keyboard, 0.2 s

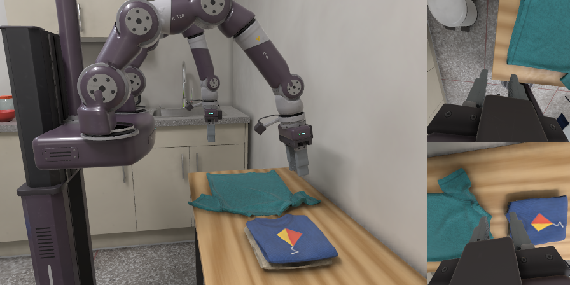R 228 263 784, 18 98 2, 19 -2 -98, 40. L -15 271 1210, 1 100 -1, 7 -1 -100, 40. Base. Camera 421, 0 23 97, 100 1 0

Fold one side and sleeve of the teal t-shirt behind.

R> a21 f8 w8 q6 L> f6 s4 e6
